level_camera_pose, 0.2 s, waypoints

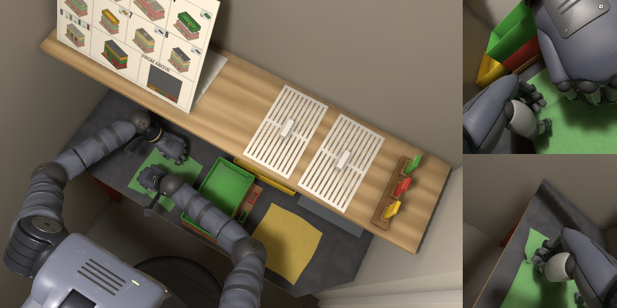R -238 1380 384, 0 100 1, -82 -1 57, 0, tips 16 49 120, 22 54 125, 4 44 124, -12 47 122, -28 49 109. L -168 1380 485, 1 100 0, -91 1 42, 20, tips 15 -23 125, 21 -60 125, 4 -56 125, -13 -52 122, -28 -56 109. Base. Camera 2115, 2 94 35, 100 -3 0
R441845346500600501418499557000t500500500i500500500m500500500r500500500l500500500 L458845371501600500409501542020t500500500i500500500m500500500r500500500l500500500 B500500500

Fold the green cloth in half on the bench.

Rt502509496i498490496m501497498r500500499 L458846371502600499409502542003t500498500i500505500m500505500r500505500l500505500
